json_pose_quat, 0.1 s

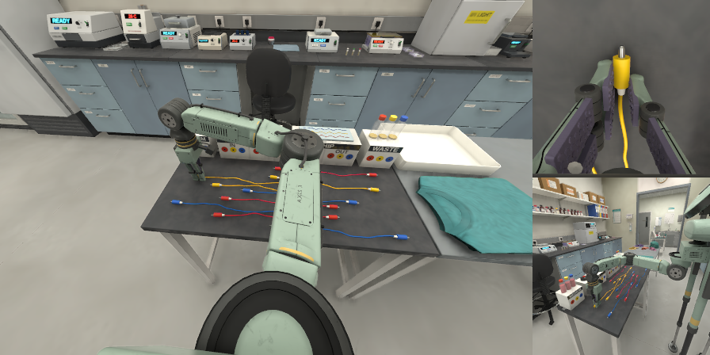R 682 300 18, 0 0 -100, 100 -1 0, 12. Base. Head 5 47. Camera 235 7 510, 68 6 -73, 9 -100 0
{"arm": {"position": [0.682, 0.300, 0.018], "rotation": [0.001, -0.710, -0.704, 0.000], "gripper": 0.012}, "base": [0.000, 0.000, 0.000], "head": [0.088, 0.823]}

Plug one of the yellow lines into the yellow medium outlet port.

{"arm": {"position": [0.682, 0.300, 0.020], "rotation": [0.001, -0.715, -0.699, 0.000], "gripper": 0.000}}
